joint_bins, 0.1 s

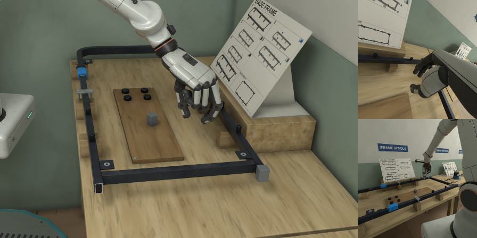R joints 3 16 105 -36 27 35, 714 -53 141, 5 0 -100, 93 -37 5, 37, tips 21 37 177, 33 95 178, 9 96 178, -14 57 94, -30 56 85. Torso joints 430. Base. Camera 671 -1317 764, 0 89 -45, 100 3 6

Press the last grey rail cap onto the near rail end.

121 120 140 113 129 161 68 128 128 128 128 128 128 128 128 128 128 128 128 128 128 128 128 128 128 128
